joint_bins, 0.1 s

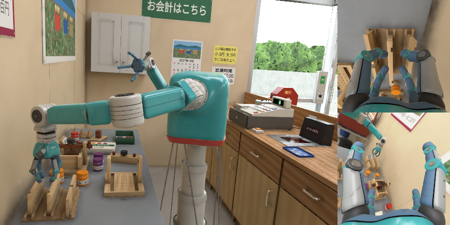R joints 38 53 1 124 114 -55 79, 392 -156 1277, 21 98 -7, 97 -21 -13, 126, tips 0 -73 123, 72 0 123, 0 72 123, -72 0 123. L joints 48 77 -54 82 -93 81 81, 465 513 918, 0 0 -100, 41 91 0, 36, tips 0 26 123, 24 0 123, 0 -24 123, -24 0 123. Torso joints 481. Base. Camera -58 1330 1332, 15 -97 -19, -98 -16 6

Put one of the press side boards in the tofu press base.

128 128 128 128 128 128 128 255 128 128 128 128 128 128 128 128 128 128 128 128 124 127 127 129 126 124 130 80 128 128 128 128 128 128 128 128 128 128 128 128 128 128 128 128
